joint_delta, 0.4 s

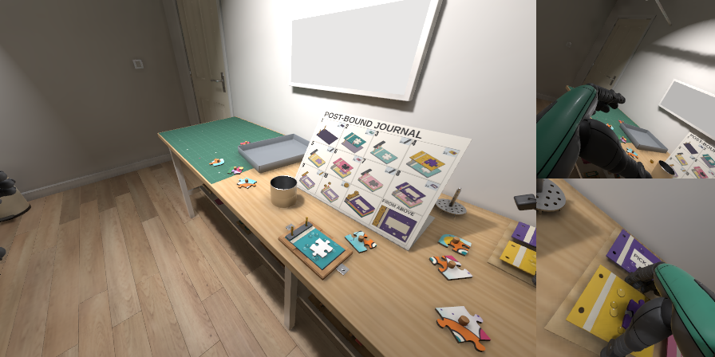R joints 95 77 -92 85 54 -61 68, 581 -545 21, 0 0 -100, 69 -73 0, 96, tips 15 -9 124, 22 102 125, 4 103 125, -12 103 122, -28 101 104. L joints -10 12 70 140 104 -56 26, 364 393 286, 69 -71 -14, -69 -60 -41, 96, tips 15 12 123, 21 -106 124, 4 -106 125, -13 -107 122, -28 -104 102. Torso joints 151. Base. Head 8 17. Camera 206 12 452, 85 13 -52, 13 -99 -3

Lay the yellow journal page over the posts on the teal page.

R500500500500500500500477t500508501i499494501m500495501r500491500l500494503 B500500500
